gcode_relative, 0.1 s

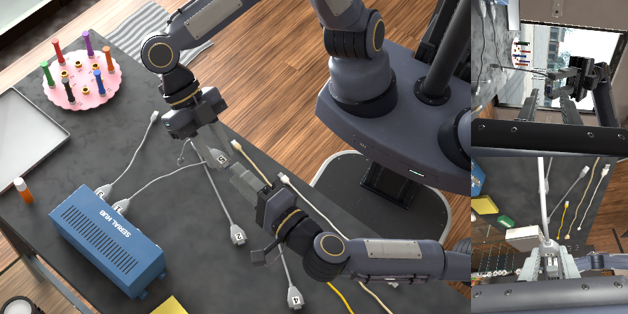R 504 -273 1096, 19 68 -71, -96 26 0, 30. L 517 -223 1087, -26 -97 0, 0 0 100, 33. Camera 1014 62 2070, -46 -27 -85, -53 85 2

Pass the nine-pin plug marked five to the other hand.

T1 G91 G1 X0.0 Y0.0 Z0.0 A0.0 B0.0 C0.0 S0.7
